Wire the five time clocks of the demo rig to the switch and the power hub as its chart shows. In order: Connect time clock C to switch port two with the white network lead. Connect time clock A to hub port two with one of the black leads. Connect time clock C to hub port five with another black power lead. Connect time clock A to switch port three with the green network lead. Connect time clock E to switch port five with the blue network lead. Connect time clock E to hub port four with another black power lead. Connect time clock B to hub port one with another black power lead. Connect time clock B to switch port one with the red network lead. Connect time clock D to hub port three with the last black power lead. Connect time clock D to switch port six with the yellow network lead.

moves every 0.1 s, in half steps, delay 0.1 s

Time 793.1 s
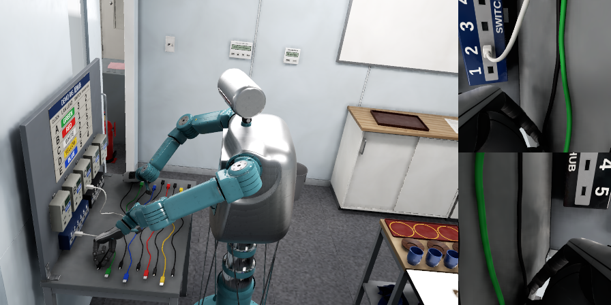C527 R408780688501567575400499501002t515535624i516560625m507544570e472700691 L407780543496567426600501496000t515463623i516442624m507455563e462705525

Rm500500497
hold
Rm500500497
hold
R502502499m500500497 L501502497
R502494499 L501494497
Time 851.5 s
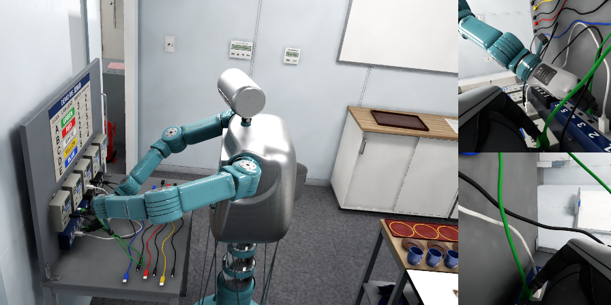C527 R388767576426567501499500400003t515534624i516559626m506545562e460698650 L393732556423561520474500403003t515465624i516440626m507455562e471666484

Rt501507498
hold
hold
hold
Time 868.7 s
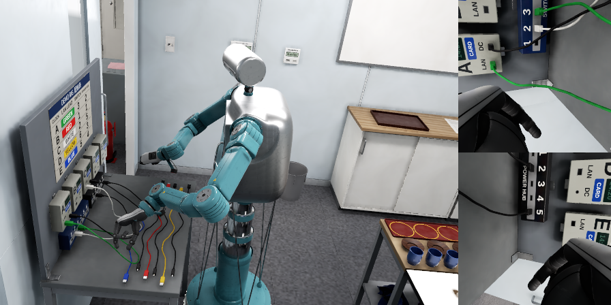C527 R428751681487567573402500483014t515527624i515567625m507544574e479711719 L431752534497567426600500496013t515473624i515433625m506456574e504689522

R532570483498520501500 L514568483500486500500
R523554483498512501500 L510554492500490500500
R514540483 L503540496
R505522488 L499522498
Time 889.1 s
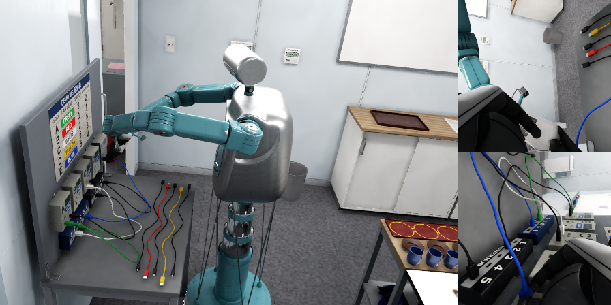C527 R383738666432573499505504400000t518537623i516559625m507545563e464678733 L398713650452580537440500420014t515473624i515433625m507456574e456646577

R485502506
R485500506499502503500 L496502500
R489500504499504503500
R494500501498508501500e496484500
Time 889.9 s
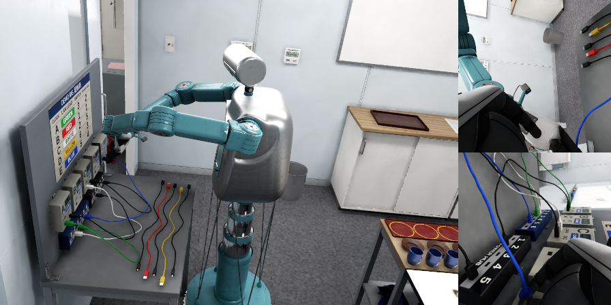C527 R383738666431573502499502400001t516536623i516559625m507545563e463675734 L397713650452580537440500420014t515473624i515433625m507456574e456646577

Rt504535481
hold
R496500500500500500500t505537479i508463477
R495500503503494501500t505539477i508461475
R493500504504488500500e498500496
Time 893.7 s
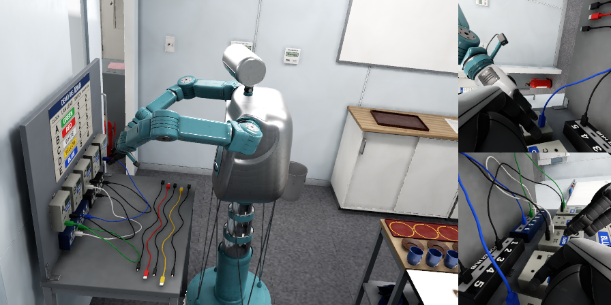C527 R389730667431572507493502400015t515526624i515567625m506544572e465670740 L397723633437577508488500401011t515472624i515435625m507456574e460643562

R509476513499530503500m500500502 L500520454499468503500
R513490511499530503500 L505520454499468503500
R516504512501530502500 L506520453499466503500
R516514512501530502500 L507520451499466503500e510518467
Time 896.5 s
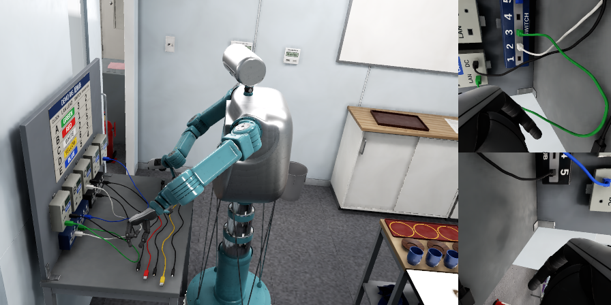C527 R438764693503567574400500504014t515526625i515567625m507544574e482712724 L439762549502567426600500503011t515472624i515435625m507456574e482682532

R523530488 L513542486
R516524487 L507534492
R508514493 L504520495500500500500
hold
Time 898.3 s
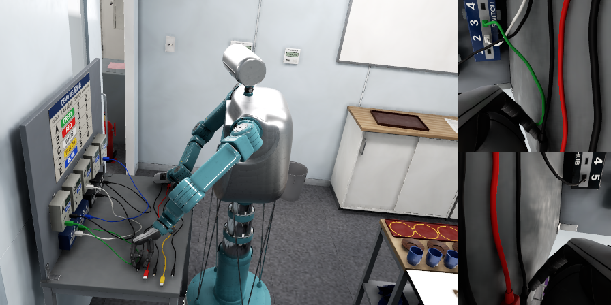C527 R443780691500567575400500500014t514526624i515567625m507544574e488719720 L443780546501567426600500502011t515472624i515435625m507456574e483692536

hold
R500504500t501506500i500496500 L500504500i501506500
Rt501505500i501495500 Lt501496500i501507499
Rt501505500i501495500 Li501507499
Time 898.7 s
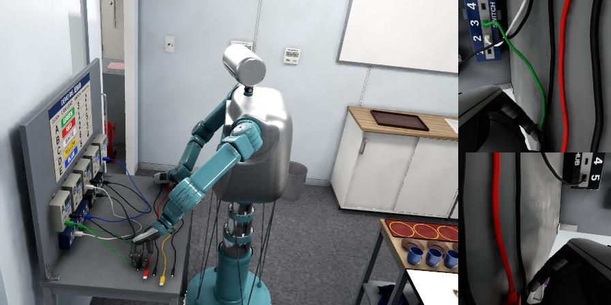C527 R443780691500566575400500500008t514531625i515565626m507544574e488719719 L443780546501567426600501502006t515468624i515438626m507456574e483692536

R503504501t501505500i501494500 Lt500496500i501507499
Rt501505500i501493500 Lt500496500i501507500
Rt501501499 Lt501500500i501506500
Rt501506498i501490497m500500499 Lt501493498i502510497
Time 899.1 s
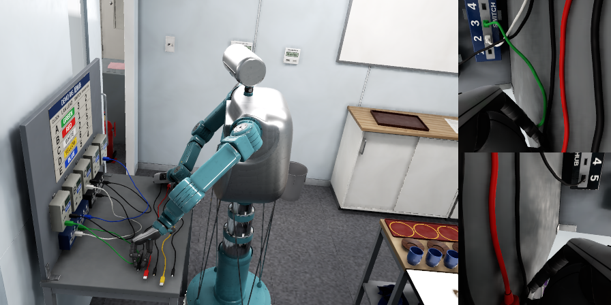C527 R443780691499567575400499500004t514535625i515563627m507544574e488719719 L443780546501567426600501502002t515466625i515441627m507456574e483692537

Rt502513495i503484494m500500497 Lt501485496i503517494m500500497
Rt502518494i504480492 Lt502480493i504521491
Rm500500497 Lm500500497
Rm500500497 Lm500500497
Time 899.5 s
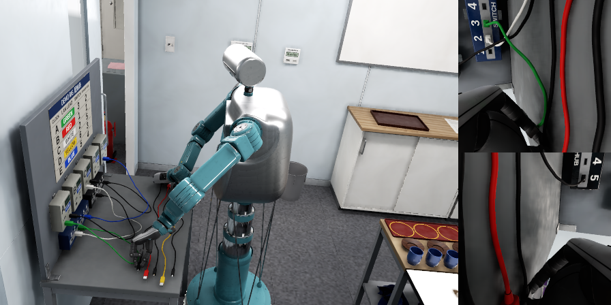C527 R443780691499566575400499500002t515536624i516562626m507544571e488719719 L443780546500567425600501502000t515464624i517443627m507456571e483692537

R503506501i503481493m500500497 Lm500500497
Rm500500497 Lt502483494m500500497
hold
Rm500500497 Lm500500497
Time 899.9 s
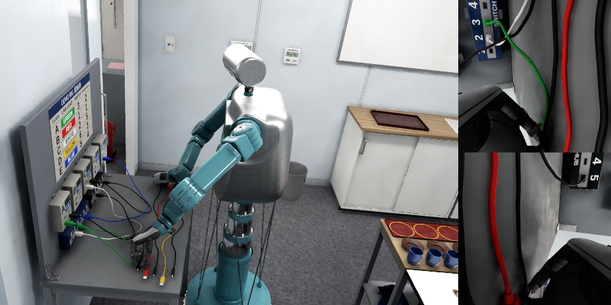C527 R443780691499566575400499500002t515536624i515562626m507544568e488719719 L443780545500566425600501502000t514463624i518442627m507456568e483692536

hold
Rm500500497 Lm500500497
hold
R503500501 L504504503
R503492501m500501498 L504496503m500499499e496492500
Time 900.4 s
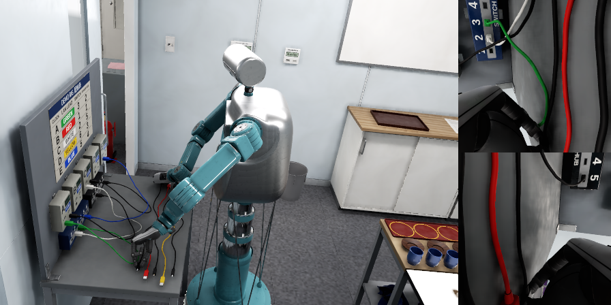C527 R443780691499566575400499500002t515536624i515562626m507544564e488719719 L443780545500566425600501502000t514463624i518443627m507456564e483692536

R501480502 L504484503
R500466500t501511496i501486495 L503468501
R500470500t501507498i501491497e489488508 L502470499t503488496i499515494m500500499
R500484500 L499484498t503492498i499511496
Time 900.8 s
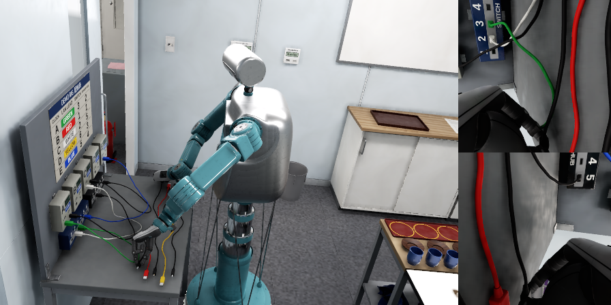C527 R444775691500567574400500500003t515536624i515561626m507545562e487717722 L443775546501567426600500501000t513463624i519443626m507455563e484688534

hold
L500500500
hold
R500492496500498500500 L505486502
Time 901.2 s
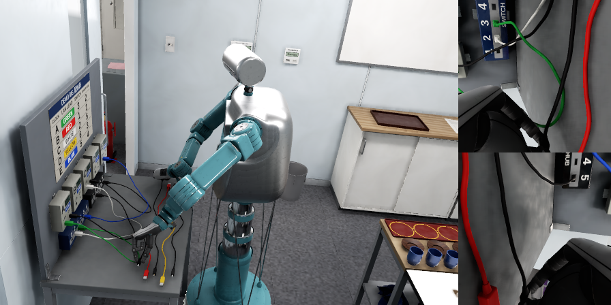C527 R444774691500567575400500500003t515535625i516561626m507545562e486717722 L443774546501567426600500502001t514465625i517443626m507455562e484688534

R500476487500496500500 L512460505
R495460473500488500500 L513432507
R485450460500478500500 L508412514t502489497e504454475
R479446454500472500500 L492412523498506501500t502487496i501513495
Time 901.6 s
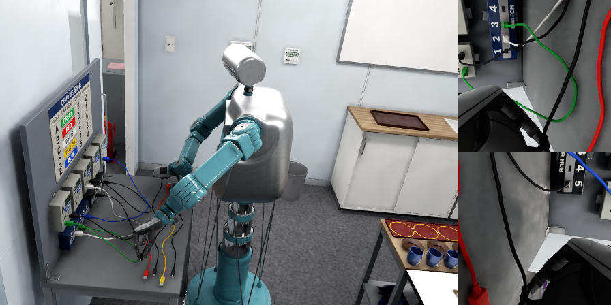C527 R443770688497567574400500495003t515535625i516561626m507545562e485716722 L445766547501567426600500501001t514465625i517443626m507455562e485684530

R478444451500470500500 L468430533497518499500t502486496i501515495
R478442451500470500500 L452448542497528499500t502484495i502516494
R475442450500470500500e468468492 L444460547497534499500t502486496i502515495
R473442451500470500500e467466493 L442466552496538500500t502490497i502511496
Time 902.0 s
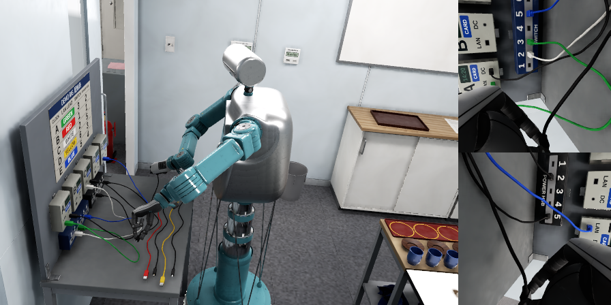C527 R438757678481567572403500474003t515535625i516561626m507545562e479711721 L439751553492566426599500490000t514465625i516443626m507455562e484676528

R472442454500470500500e470466496 L441468555496538502500
R468444458500470500500e472466499 L442470557498538501500
R463444461500470500500 L443472559498540501500i502510497
R457450462500470500500 L447474561498538501500
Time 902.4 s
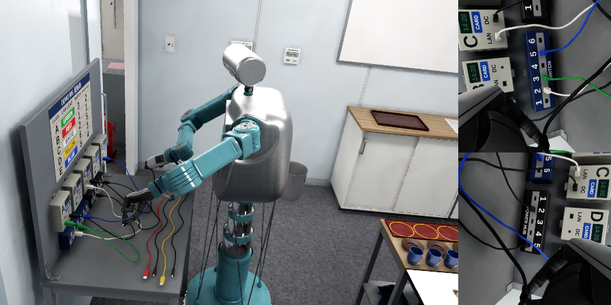C527 R431745668465567566412500453003t515535625i516561626m507545562e473704720 L426743565472565429593500463001t514465625i516443626m507455562e480671531

R450456463500470500500 L448474563499538503500i502511497e479476516
R446466464499470498500 L451474565499538503500i501511496
R441474464499470498500t502510497 L456474565498538501500t501489497i501513496
R440482462498468501500t502512496i501490497 L460474565498538501500t501490497i501511496
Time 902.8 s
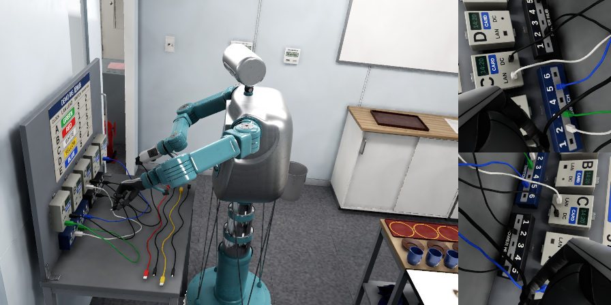C527 R420736659452567557424501435003t515535625i516561626m507545562e468697720 L414738579452563439579500438001t514465625i517443626m507455562e475667534

R440490462498468501500t502514495i502488496 L463472566499540503500
R442494465500472500500t502515495i502486496 L466474567499538503500t502490497e484476516
R442494468500476500500t502516495i503484495e485474493 L468474567499538503500t502489497i502511496e481474520
R450518479498482501500t502517494i503482494 L473474567499538503500t502490497i502510497e485476518
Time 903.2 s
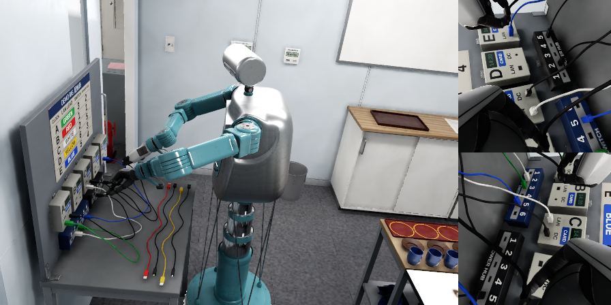C527 R407733651441566545440501420003t515536624i516561626m507545562e465692719 L405732594436561454558500419001t513465625i516443626m507455562e472663538

R466556491 L476474568499538503500
R481586499497496499500 L479476566499538503500t502489497i501511496
R485594501499496498500 L483476564499538503500t502490497i501511496
R485588506500490500500 L485476565501538502500
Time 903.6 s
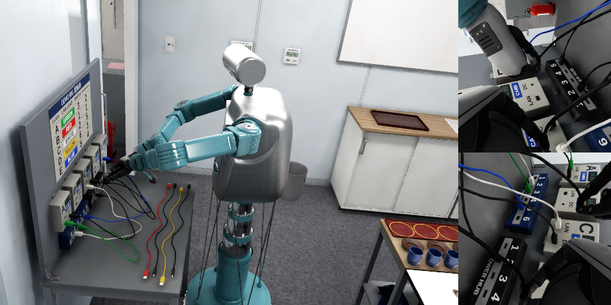C527 R399742648437567540447501415002t515536624i517561626m507545562e465693716 L400727609424559473533500406001t513465625i516443626m507455562e468659542

R485576510500478500500 L487478564501538502500
R486562517500470500500e507506521 L491478562501538502500
R483548519498464501500e502496524 L494480560499538503500
R480538518498462501500 L497484557500538504500
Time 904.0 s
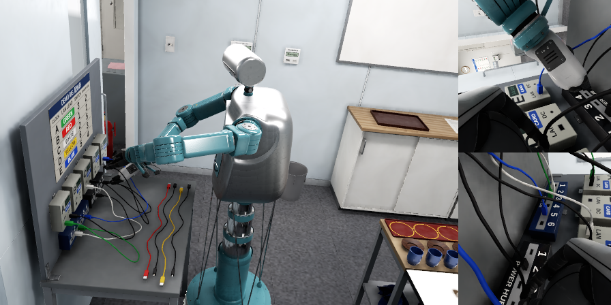C527 R395758649432567531459501409002t515536624i517561626m507545562e468698716 L397722624419558495506500400001t513465625i516443626m507455562e466656547

R478532514499462498500 L498486554502538504500
R478526510499462498500 L495488549501536502500
R474518507499462498500t501515495i501483494 L487488539501528502500
R480510504500472500500t501514496i501485495 L488490527501518502500
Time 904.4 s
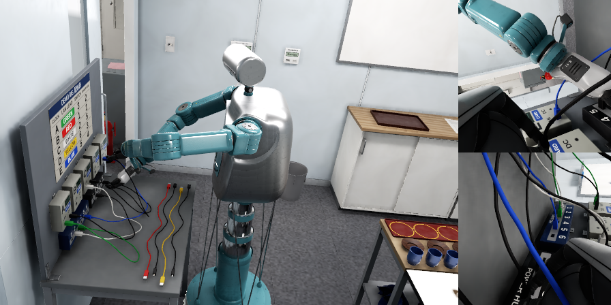C527 R390766651426567511486501401002t515536624i517561626m507545562e467696719 L396718636419556518478500402001t513465625i516443626m507455562e463656551

R491502500500486500500t501515495i502483494 L493494513
R500502500t501511496i502488496
Rt501508497i502490497
hold
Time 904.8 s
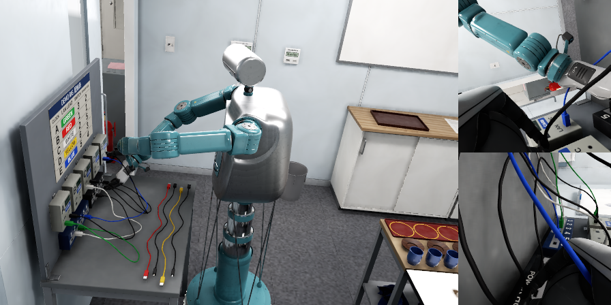C527 R388767651426567501500501400003t515536624i515561626m507545562e465694717 L394717640421556525470500405001t513465625i516443626m507455562e462656554

R500500500
Rt501509498
hold
hold
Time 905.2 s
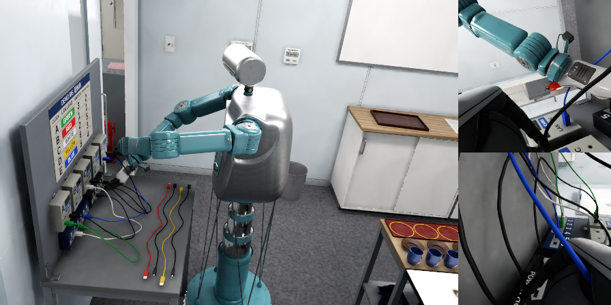C527 R388767651426567501499501400003t515535624i516561626m507545562e465694717 L394717640421556525470500404001t513465625i516443626m507455562e462656554

hold
hold
R496498502497504499500
R492496502495508496500
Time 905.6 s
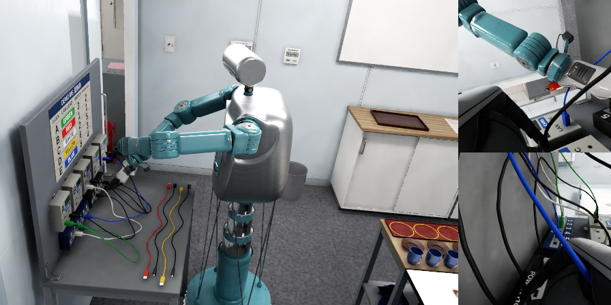C527 R388767652426567501499500400003t515535625i516561626m507545562e465694717 L394717640421556525470500404001t513465625i516443626m507455562e462656554

R492498502498508496500
R493498499 Lt501490497
R493500499500500500500
R491500500498498501500
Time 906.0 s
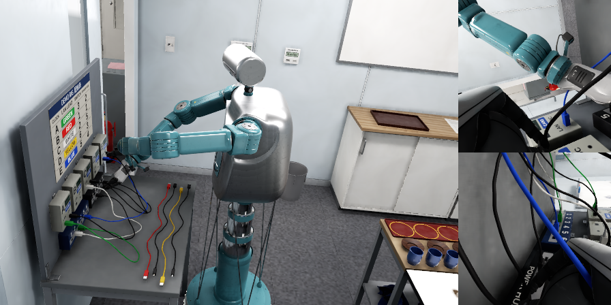C527 R386766652427568503495499400003t515535625i516561626m507545562e465693716 L394717640421556524470500404001t513465625i516443626m507455562e462656554

R492500502500496500500
R493498504500496500500
Rt500511497i501489497
R495500503t500513496i501487496
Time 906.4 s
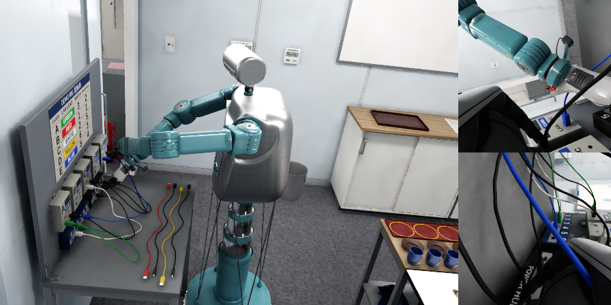C527 R385766652427568501497498400003t516535625i516561626m507545562e465693714 L394717640421556525470500404001t513465625i516443626m507455562e462656554

Rt500515495i502486495
Rt501516494i503484494
Rt501517494i503482494
Rt501518493i503482493
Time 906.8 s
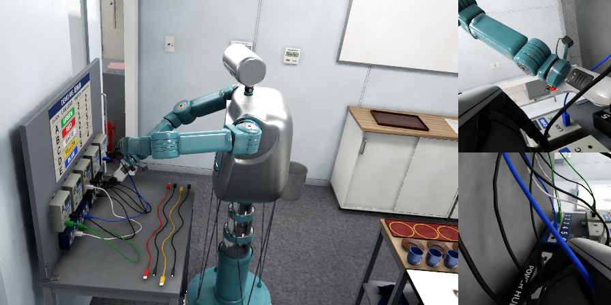C527 R385766652427568501497498400002t516535624i516561626m507545562e465693714 L394717640421556525470500404001t513465625i516443626m507455562e462656554

hold
hold
R494502501507494501500
R490502503514488501500t502527489i504473488m500500501
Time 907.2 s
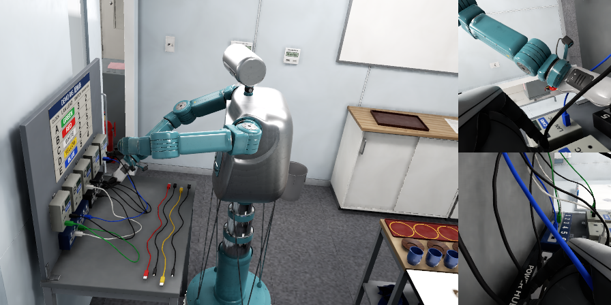C527 R385766652427568501498499400002t516536624i517560626m507545562e465693714 L394717640421556525470500404001t513465625i516443626m507455562e462656554

R486500503512488500500t504536482i506464481
R484498504507492501500t504537481i507464480
R483498507t503537481
R482498510
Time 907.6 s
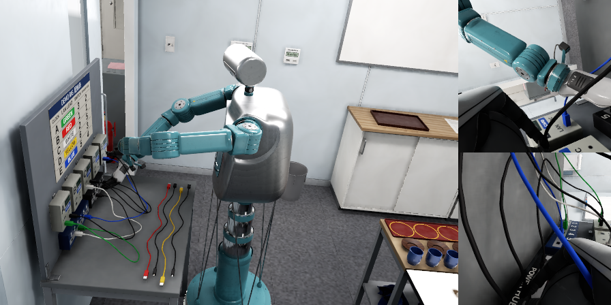C527 R384766652427568500506506400001t517536624i516560625m507545563e462689710 L395717640421556524470500404001t513465625i516443626m507455562e462656554

R482496510
R481496508
R481500506
R480502504
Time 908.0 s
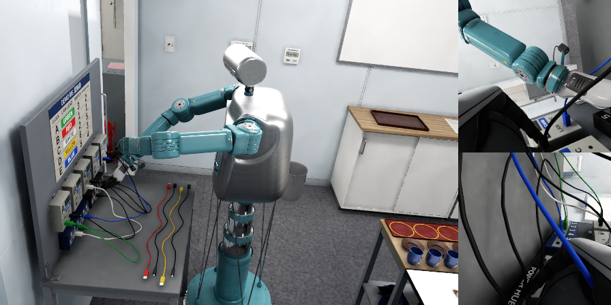C527 R384766652427569499506506400001t518536624i516560625m507545563e462688710 L395717640421556525470500404001t513465625i516443626m507455562e462656554

R480502504
R483504507
R486500508
R486500508
